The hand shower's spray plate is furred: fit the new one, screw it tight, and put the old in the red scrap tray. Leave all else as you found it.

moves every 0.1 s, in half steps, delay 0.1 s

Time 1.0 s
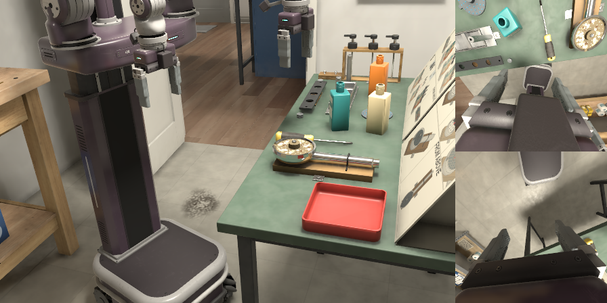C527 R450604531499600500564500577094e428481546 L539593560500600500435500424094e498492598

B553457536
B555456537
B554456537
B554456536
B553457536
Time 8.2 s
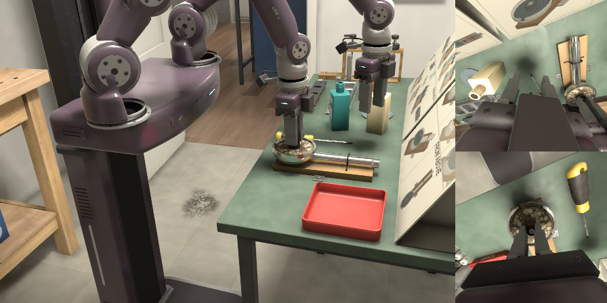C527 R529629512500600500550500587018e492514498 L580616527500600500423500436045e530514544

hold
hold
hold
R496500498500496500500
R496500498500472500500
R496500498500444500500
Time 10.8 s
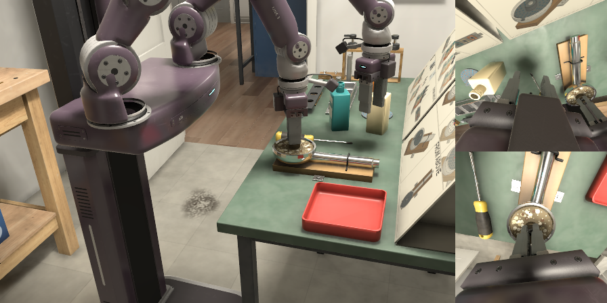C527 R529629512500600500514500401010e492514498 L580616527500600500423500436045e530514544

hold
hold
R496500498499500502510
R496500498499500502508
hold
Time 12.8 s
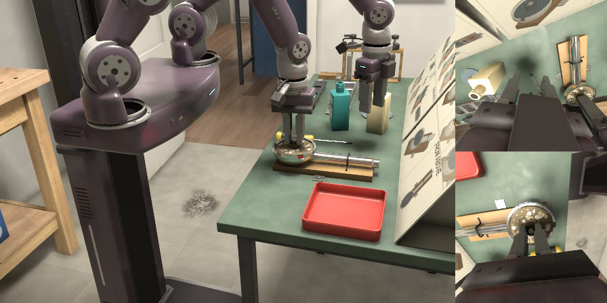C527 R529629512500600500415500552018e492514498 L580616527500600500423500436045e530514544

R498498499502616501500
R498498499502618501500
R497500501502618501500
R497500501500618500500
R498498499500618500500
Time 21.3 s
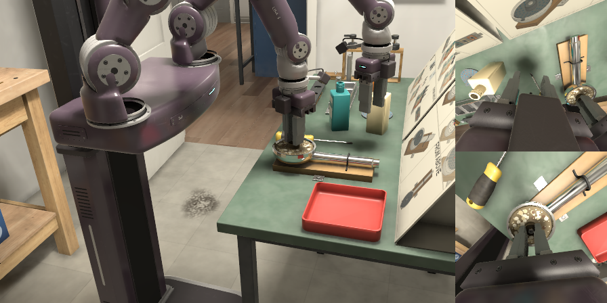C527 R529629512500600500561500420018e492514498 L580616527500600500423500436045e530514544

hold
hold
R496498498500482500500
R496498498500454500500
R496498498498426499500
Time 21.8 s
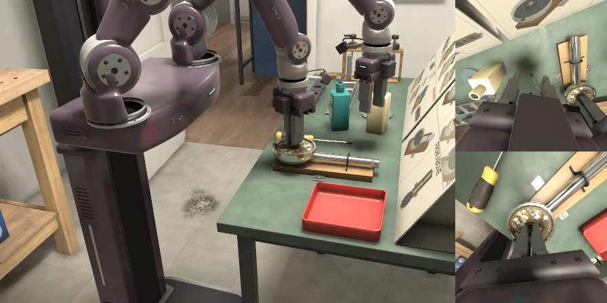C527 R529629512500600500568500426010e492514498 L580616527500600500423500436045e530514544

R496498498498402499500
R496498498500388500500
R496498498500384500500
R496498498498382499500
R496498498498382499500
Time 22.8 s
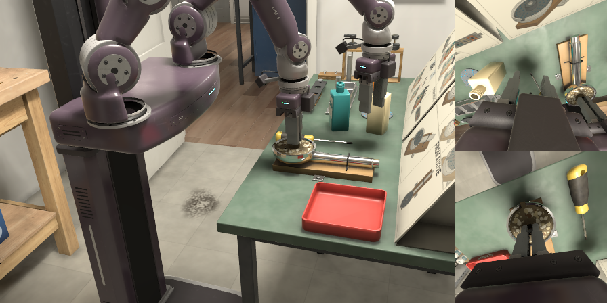C527 R529629512500600500537500593010e492514498 L580616527500600500423500436045e530514544

R496498498497384501500
R496498498497382501500
R496498498498382499500
R496498498498382499500
R496498498498384499500
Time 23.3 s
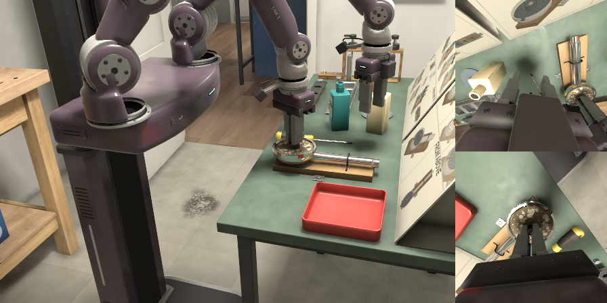C527 R529629512500600500434500575010e492514498 L580616527500600500423500436045e530514544

R496498498497382501500
R496498498498382499500
R496498498498382499500
R496498498498384499500
R496498498498384499500
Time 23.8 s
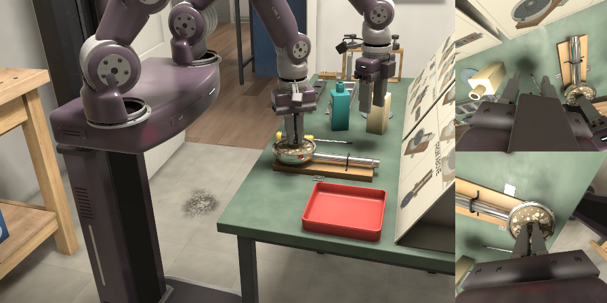C527 R529629512500600500407500464010e492514498 L580616527500600500423500436045e530514544

R496498498498382499500
R496498498498382499500
R496498498500384500500
R496498498500394500500
R496498498498412499500
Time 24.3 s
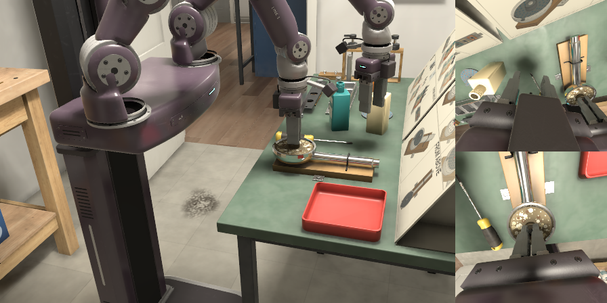C527 R529629512500600500487500401010e492514497 L580616527500600500423500436045e530514544

R496498498498440499500
R496498498500474500500
hold
hold
R496498498500502500510
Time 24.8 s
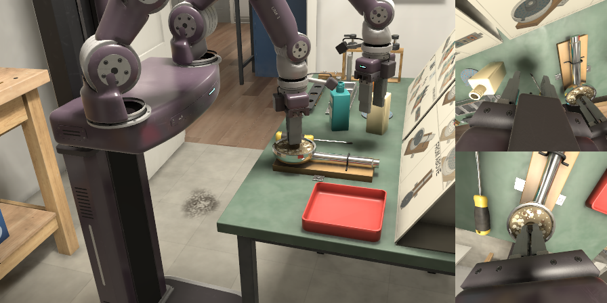C527 R529629512500600500515500401010e492514498 L580616527500600500423500436045e530514544

R496498498500502500508
R498498499
hold
R500498500500504500500
R498498499500530500500
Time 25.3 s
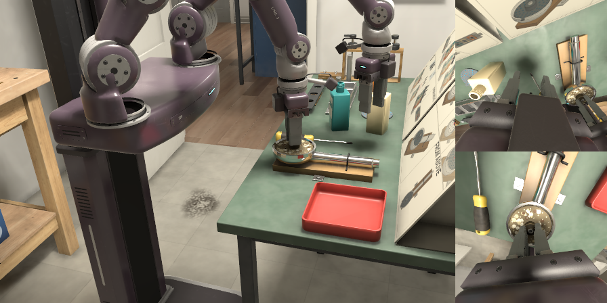C527 R529629512500600500513500401018e492514498 L580616527500600500423500436045e530514544

R498498499500560500500
R497498501500588500500
R497498501500606500500
R498498499502614501500
R498498499502616501500e507496499 Le501504498
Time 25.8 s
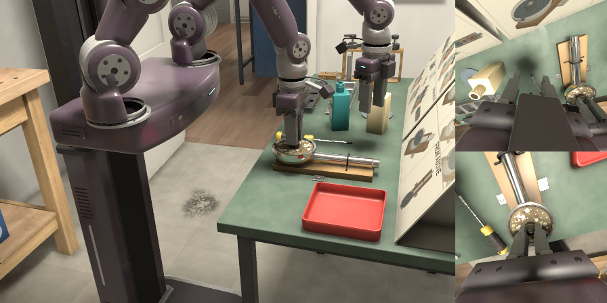C527 R529629512500600500436500423018e492514497 L580616527500600500423500436045e530514544

R498498499500618500500
R496500498500618500500
R498500499500618500500
R498498499500618500500
R497498501500618500500
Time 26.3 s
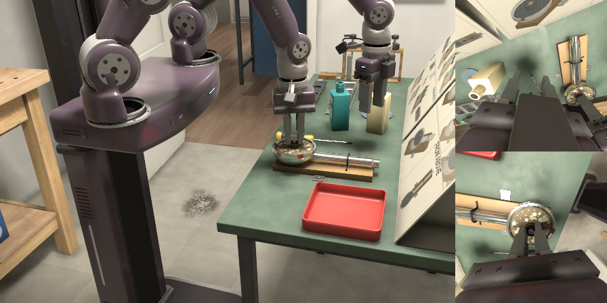C527 R529629512500600500403500523018e492514498 L580616527500600500423500436045e530514544

R497498501503618499500
R496498498503616499500
R496498498502618501500
R498500499502618501500
R498500499500616500500
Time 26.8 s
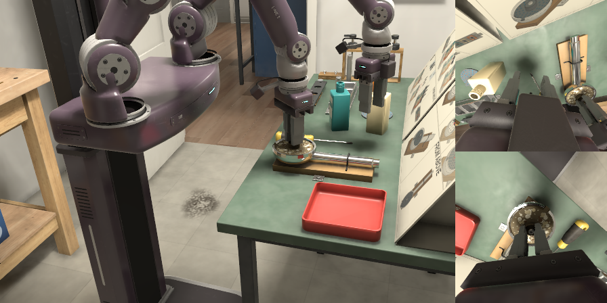C527 R529629512500600500467500594018e492514498 L580616527500600500423500436045e530514544

R498498499500616500500
R497498501502616501500
R496498500502618501500
R496498498502616501500
R498498499501616498500
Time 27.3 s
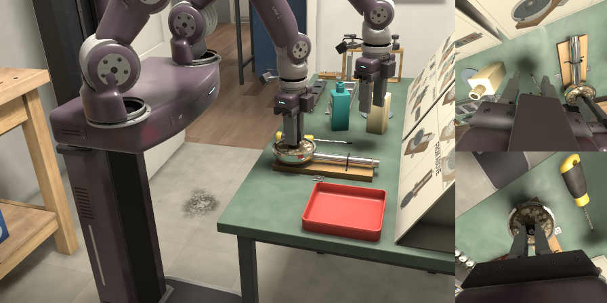C527 R529629512499600500569500572018e492514498 L580616527500600500423500436045e530514544

R498498499501618498500
R498498499500618500500
R498498499502616501500
R497498501503618499500
R498498499500614500500
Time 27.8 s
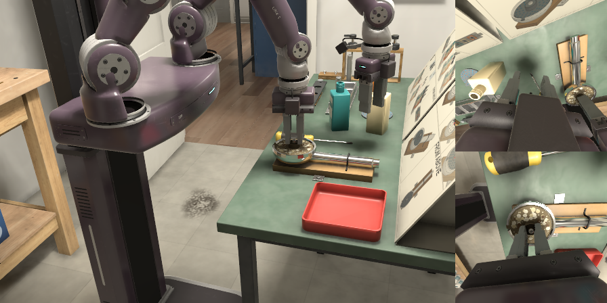C527 R529629512500600500591500459018e492514498 L580616527500600500423500436045e530514544

R498498499500596500500
R498500499500576500482
R496500500500542500500
hold
hold
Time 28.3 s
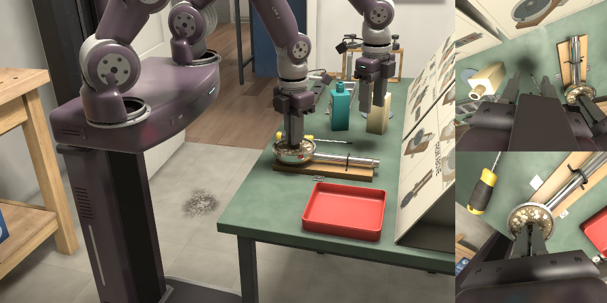C527 R529629512500600500555500417010e492514498 L580616527500600500423500436045e530514544

R498498499500496500500
R498498499500470500500
R498498499500440500500
R498498499499412497500
R498498499499394497500
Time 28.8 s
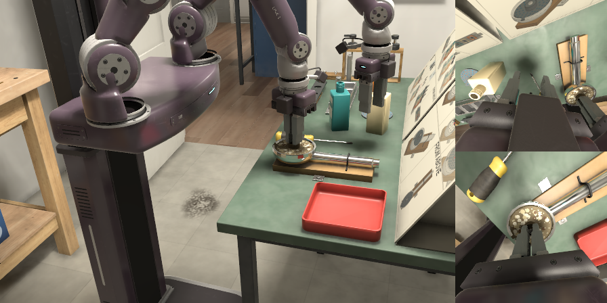C527 R529629512500600500585500447010e492514498 L580616527500600500423500436045e530514544

R496498498500386500500
R496498498499384502500
R496498500498382499500
R496498500498384499500
R496498500500384500500
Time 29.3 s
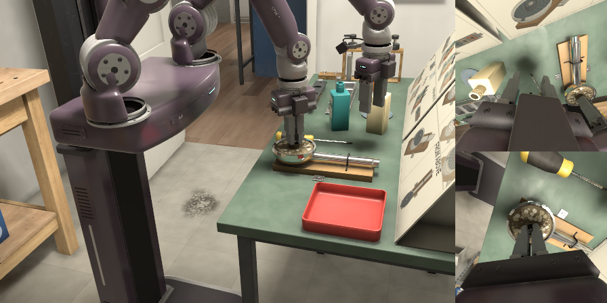C527 R529629512501600500587499550010e492514498 L580616527500600500423500436045e530514544

R496498500499382502500
R496498500497382501500
R496498500498384499500
R496498498500384500500
R496498498499382502500
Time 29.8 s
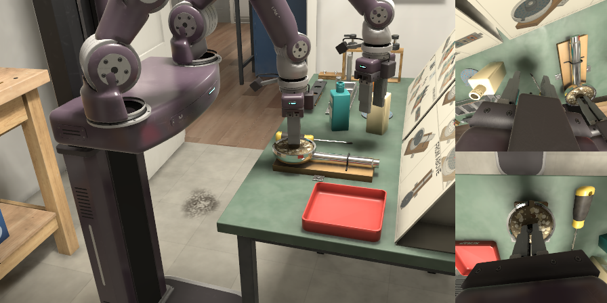C527 R529629512500600501494499600010e492514497 L580616527500600500423500436045e530514544

R496498498498382499500
R496498498498382499500
R496498498498384499500
R496498498498384499500
R496498498498384499500
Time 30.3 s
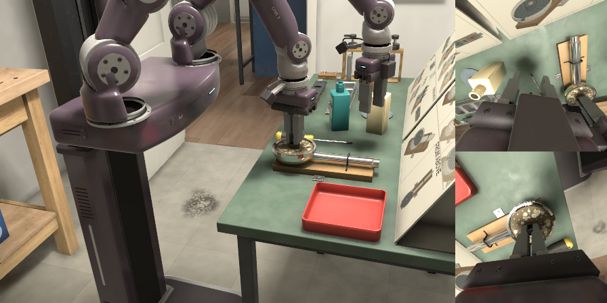C527 R529629512500600501408500540010e492514497 L580616527500600500423500436045e530514544

R496498498498382499500
R496498498498382499500
R496498498498382499500
R496498498498382499500
R496498498498382499500
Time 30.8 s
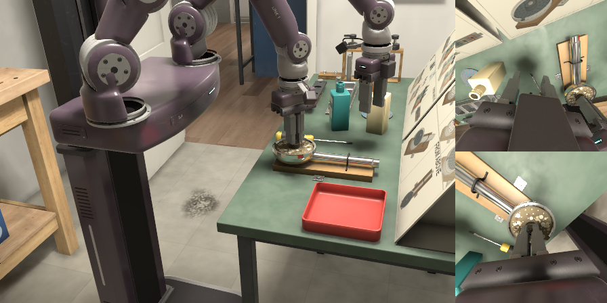C527 R529629512500600500424500435010e492514498 L580616527500600500423500436045e530514544

R496498498498382499500
R496498498500386500500
R496498498500404500500
R496498498500424500500e506496501 Le501504498
R496498498500458500500
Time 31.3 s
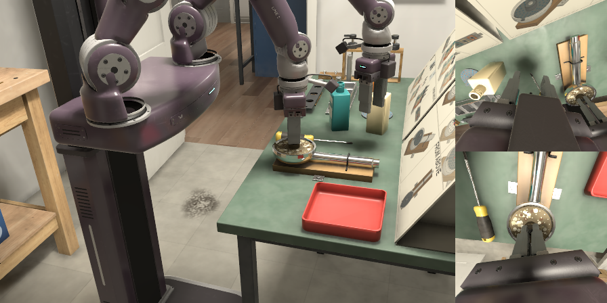C527 R529629512500600500509500400010e492514498 L580616527500600500423500436045e529514544

R496498498500486500500
hold
hold
R496498498500502500510
R496498498500502500508
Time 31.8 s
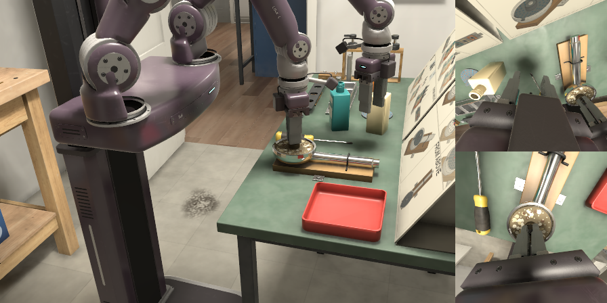C527 R529629512500600500515500401010e492514498 L580616527500600500423500436045e529514544

hold
hold
R500498500500504500500
R500498500500528500500
R498498499501560498500
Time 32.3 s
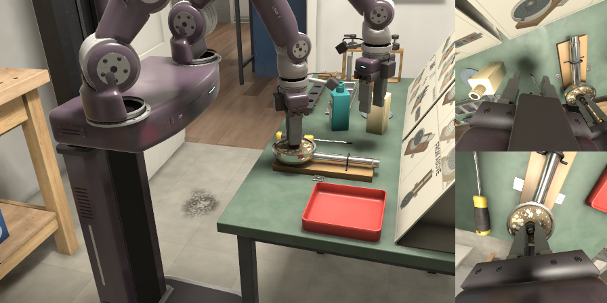C527 R529629512499600500510500401018e492514498 L580616527500600500423500436045e529515544

R496498498501588498500
R497498501500606500500
R497498501502616501500
R498500499502616501500
R498500499500618500500
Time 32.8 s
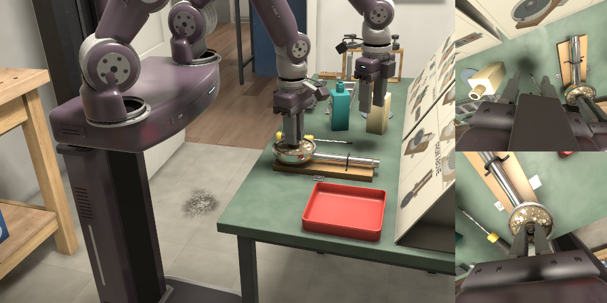C527 R529629512500600500420500440018e492514498 L580616527500600500423500436045e529515544

R498498499500616500500
R498498499502618501500
R496498498502618501500
R496498498500618500500
R497498501500618500500
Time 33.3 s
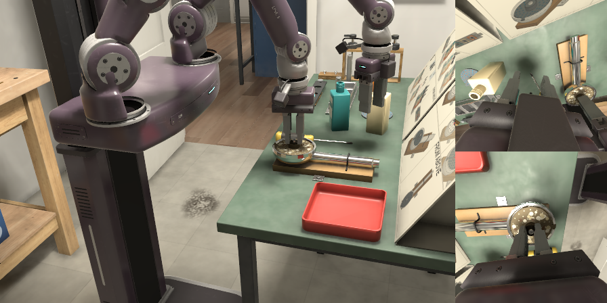C527 R529629512500600500406500534018e492514498 L580616527500600500423500436045e529515544

R497498501502618501500
R498498499502616501500
R498498499502616501500
R498500499500618500500
R498498499500618500500
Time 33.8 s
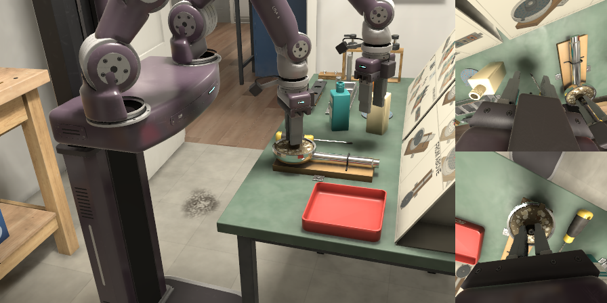C527 R529629512500600500488500599018e492514498 L580616527500600500423500436045e529515544

R497498501501616498500
R498498499503618499500
R496498498503618499500
R498498499500616500500
R497498501500618500500
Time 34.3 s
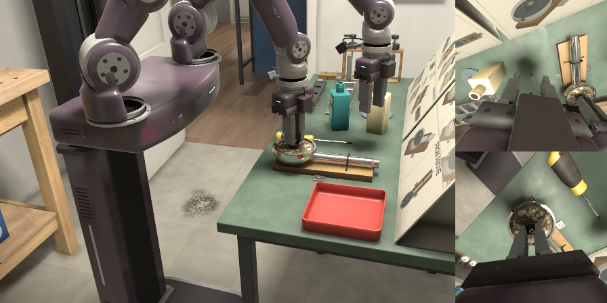C527 R529629512500600500583500555018e492514498 L580616527500600500423500436045e529515544

R497498501503618499500
R498498499503618499500
R498498499500618500500
R498498499500614500500
R498498499500596500500
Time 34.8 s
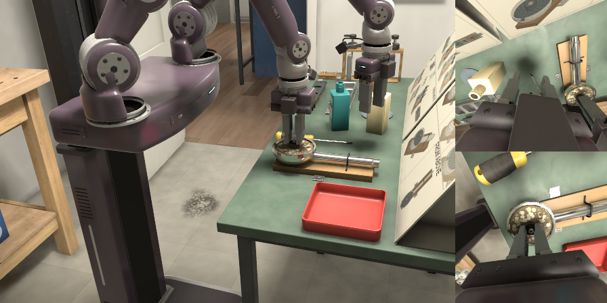C527 R529629512500600500587500450018e492514498 L580616527500600500423500436045e529515544

R498498499500576500482
R498498499501542498500
R496498498501514498500
R496498498500502500500
R496498498500494500500
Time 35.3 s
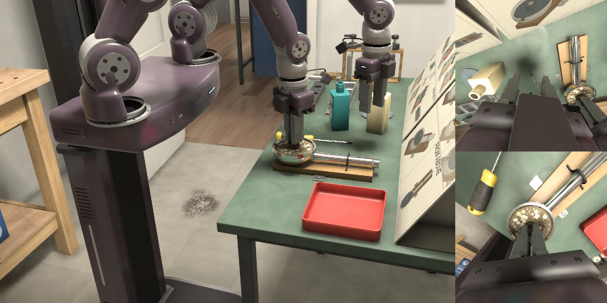C527 R529629512500600500555500417010e492514498 L580616527500600500423500436045e529515544

R496498498500470500500
R496498498500440500500
R496498498498412499500
R496498498498392499500
R496498498498386499500
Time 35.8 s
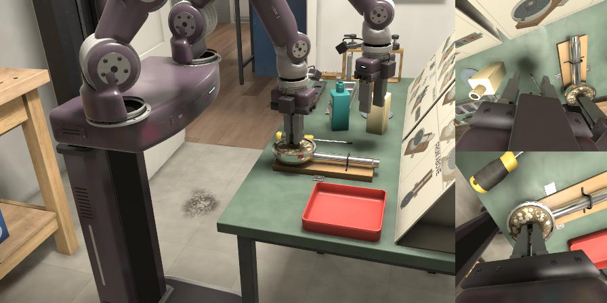C527 R529629512500600500594500466010e492514498 L580616527500600500423500436045e529514544

R496498498499384502500
R496498498497382501500
R496498498498384499500
R496498498500382500500
R496498498500384500500
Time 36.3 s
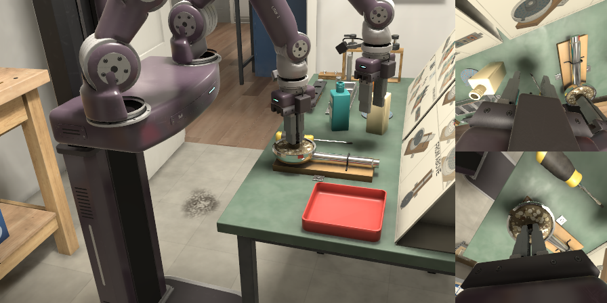C527 R529629512500600500573500569010e492514497 L580616527500600500423500436045e529514544

R496498498498384499500
R496498498498382499500
R496498498497384501500
R496498498497384501500
R496498498498382499500
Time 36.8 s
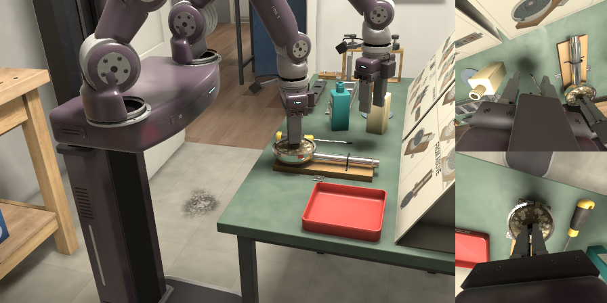C527 R529629512500600500472500596010e492514497 L580616527500600500423500436045e529514544

R496498498498382499500
R496498498498382499500
R496498498498384499500
R496498498498384499500
R496498498498382499500
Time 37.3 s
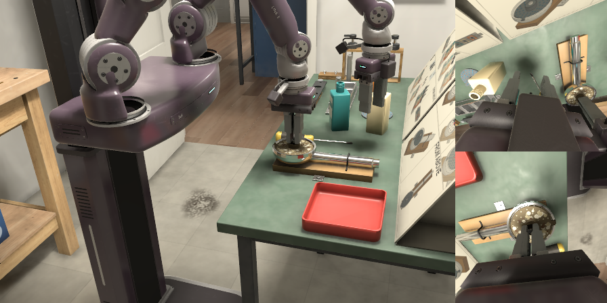C527 R529629512500600500402500518010e491514497 L580616527500600500423500436045e529514544

R496498498498382499500
R496498498498382499500
R496498498498382499500
R496498498498382499500
R496498498498382499500
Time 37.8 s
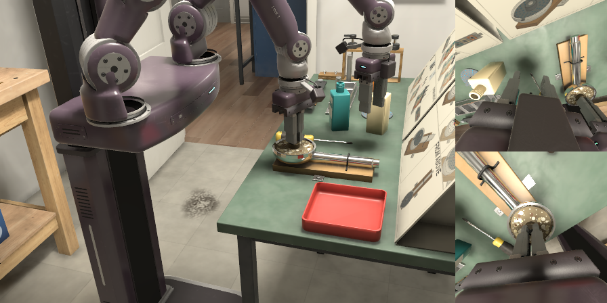C527 R529629512500600500432500427010e491514497 L580616527500600500423500436045e529514544

R496498498498388499500
R496498498500402500500
R496498498500424500500
R496498498500458500500
hold
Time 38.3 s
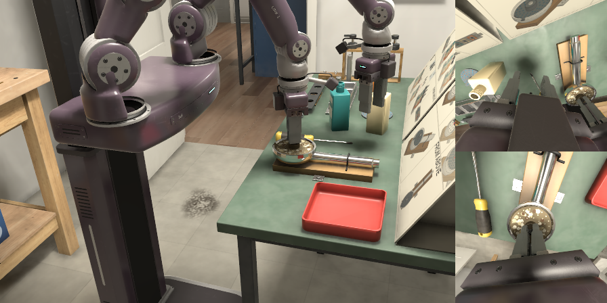C527 R529629512500600500514500401010e491514497 L580616527500600500423500436045e529514544

hold
hold
R496498498500500500510
R496498498500500500508
R498498499
hold
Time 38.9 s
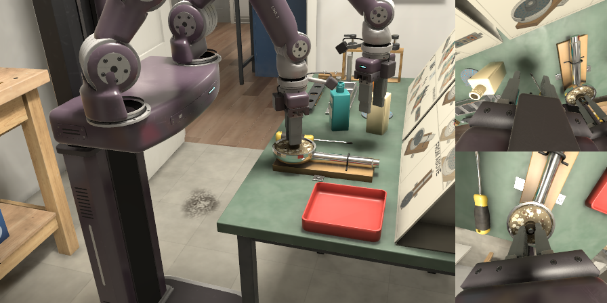C527 R529629512500600500515500401018e491514497 L580616527500600500423500436045e529514544

R498498499500518500500
R498498499500546500500
R498498499500574500500
R497498501500598500500
R497500501500612500500
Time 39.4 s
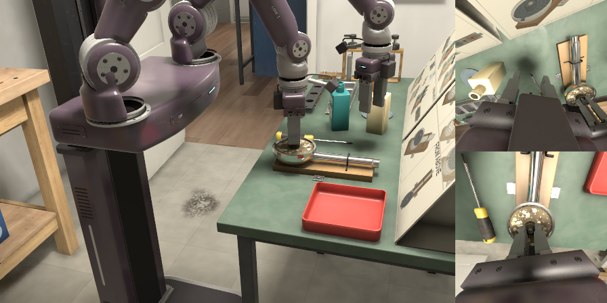C527 R529629512500600500474500404018e491514497 L580616527500600500423500436045e529515544

R498500499500616500500e508496502 Le500504500
R498498499500618500500
R498498499502618501500
R496498498502618501500
R496498498500618500500
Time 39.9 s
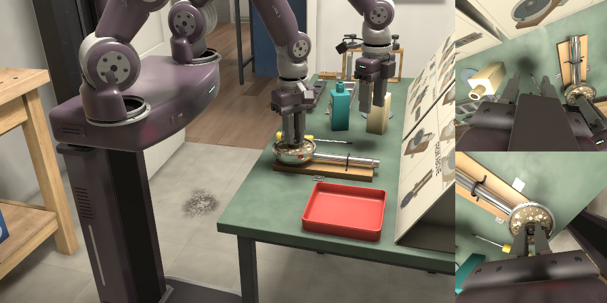C527 R529629512500600500402500479018e492513498 L580616527499600500423500436045e529515544

R497500501500618500500
R497498501500618500500
R498498499500618500500
R498498499503618499500
R498498499503616499500
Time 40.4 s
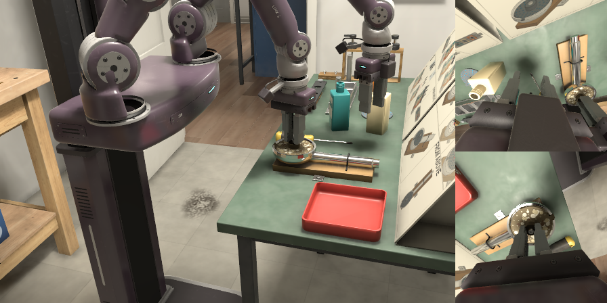C527 R529629512500600500438500579018e492513498 L580616527500600500423500436045e529515544

R498498499502616501500
R498498499502618501500
R498498499500616500500
R498498499500616500500
R497498501500618500500
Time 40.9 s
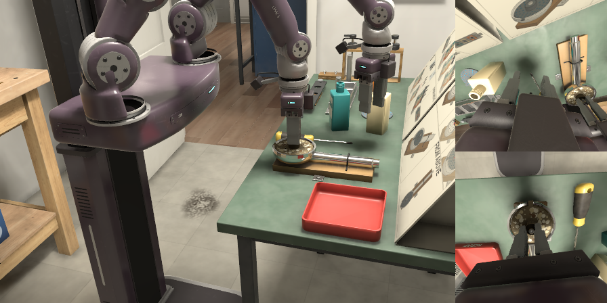C527 R529629512500600500542500591018e492513498 L580616527500600500423500436045e529515544

R496498500503618499500
R496500498503618499500
R498498499500616500500
R498498499500616500500
R498498499501618498500
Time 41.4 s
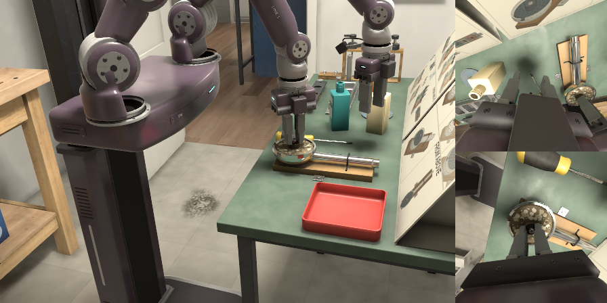C527 R529629512500600500599500514018e492514498 L580616527500600500423500436045e529515544

R498498499503618499500
R497498501502606501500
R497498501500588500500
R498498499500558500482
R496498498500526500500
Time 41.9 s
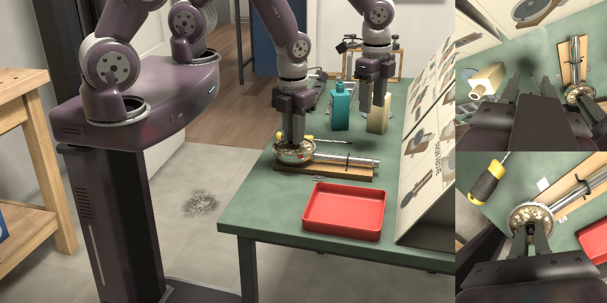C527 R529629512500600500560500420016e492514498 L580616527500600500423500436045e529515544

hold
hold
R496500498500484500500
R496500498500456500500
R496500498500426500500
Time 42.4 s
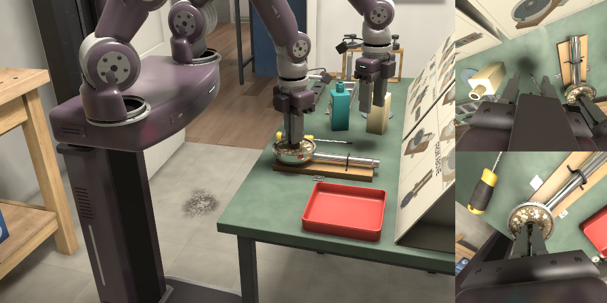C527 R529629512500600500559500419010e492513498 L580616527500600500423500436045e529515544

R496500498498400499500
R496498498498388499500
R496498498500384500500
R496498498500382500500
R496498498498382499500
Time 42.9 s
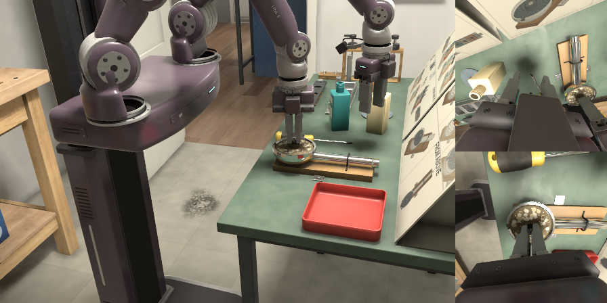C527 R529629512500600500600500508010e492513497 L580616527500600500423500436045e529515544

R496498498498382499500
R496498498497384501500
R496498500497382501500
R496498498498384499500
R496498498500384500500
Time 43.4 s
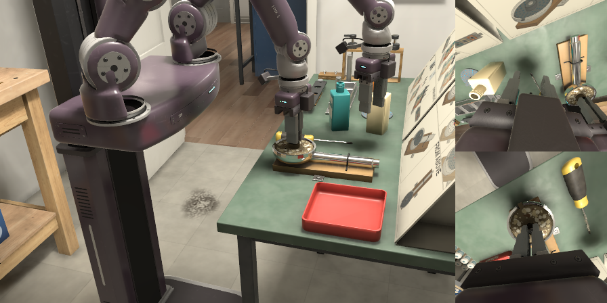C527 R529629512500600500547500588010e492513498 L580616527500600500423500436045e529515544

R496498498499384502500
R496498498497382501500
R496498498498382499500
R496498498498384499500
R496498498498382499500
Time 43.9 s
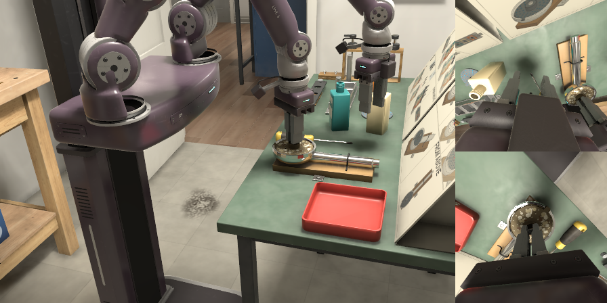C527 R529628512500600501434500575010e492514497 L580616527500600500423500436045e529515544

R496498498498382499500
R496498498498384499500
R496498498498384499500
R496498498498382499500
R496496498498382499500
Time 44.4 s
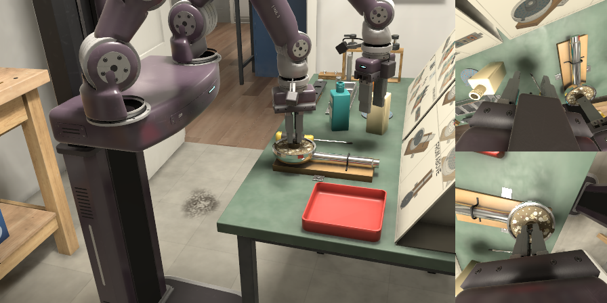C527 R529628512500600500403500474010e492514497 L580616527500600500423500436045e529515544

R496496498498384499500
R496498498498382499500
R498498499500382500500
R498496499500392500500
R498496499500412500500
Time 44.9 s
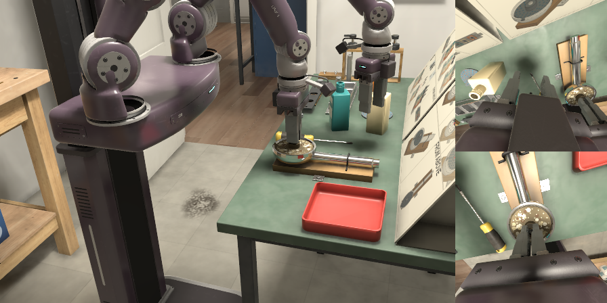C527 R529628512499600500479500402010e491513497 L580616527500600500423500436045e529515544

R498498499500442500500
R498498499501476498500
R498498499501494498500
hold
hold
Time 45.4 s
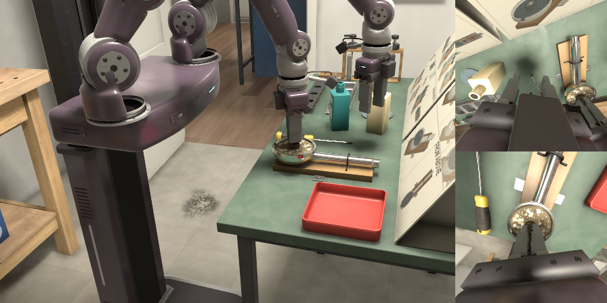C527 R529628512500600500514500401010e491513497 L580616527500600500423500436045e529515544

R496484498
R496470498
R496462498
R494460494500502500500 L494498499
R481454480500508500500 L476500494
